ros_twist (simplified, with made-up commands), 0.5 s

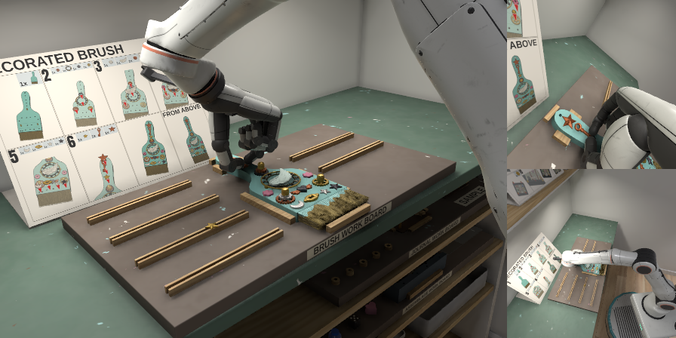R 590 -395 838, -4 -4 -100, -33 -94 5, 0, tips 25 53 154, 26 79 156, 9 64 89, -14 61 79, -31 59 72. Base. Camera 183 320 1205, 44 -80 -41, -89 -46 -4

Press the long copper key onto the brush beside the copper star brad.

twist: {linear: {x: -0.001, y: -0.001, z: -0.006}, angular: {x: 0.00, y: 0.00, z: 0.00}}
gripper: {position: 0.000}
thumb: {thumb_x: 0.000, thumb_y: 0.000, thumb_z: 0.000}
index: {index_x: 0.000, index_y: 0.000, index_z: 0.000}
middle: {middle_x: 0.000, middle_y: 0.000, middle_z: 0.000}
ring: {ring_x: 0.000, ring_y: 0.000, ring_z: 0.000}
little: {little_x: 0.000, little_y: 0.000, little_z: 0.000}
cmd_vel: {linear: {x: 0.000, y: 0.000}, angular: {z: 0.000}}
